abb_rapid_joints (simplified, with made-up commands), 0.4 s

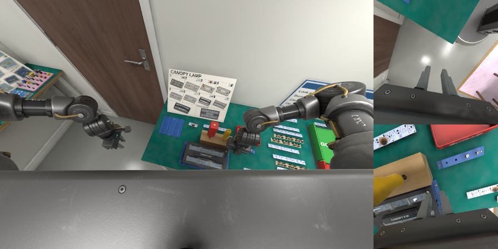R joints 72 38 -121 121 -59 -34 7, 325 -260 86, 0 0 -100, -32 -95 0, 21. L joints 80 55 -118 123 -61 -24 -116, 352 350 141, 0 0 -100, -100 -1 0, 27. Torso joints 865. Base. Camera 116 2 782, 48 0 -88, 0 -100 0
T_ROB_R: MoveAbsJ [71.6,38.0,-121.1,121.4,-58.8,-33.8,6.8], v10, fine, tool0;
T_ROB_R: g_MoveTo 21.0;
T_ROB_L: MoveAbsJ [80.1,54.9,-118.1,123.4,-61.3,-24.1,-115.9], v10, fine, tool0;
T_ROB_L: g_MoveTo 27.1;
Set_torso [864.6];
Set_base [0.0,0.0,0.0];

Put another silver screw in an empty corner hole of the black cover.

T_ROB_R: MoveAbsJ [72.2,47.0,-121.5,121.7,-55.7,-33.0,16.3], v150, fine, tool0;
T_ROB_R: g_MoveTo 24.0;
T_ROB_L: MoveAbsJ [80.2,55.0,-118.1,123.4,-61.3,-24.0,-116.1], v10, fine, tool0;
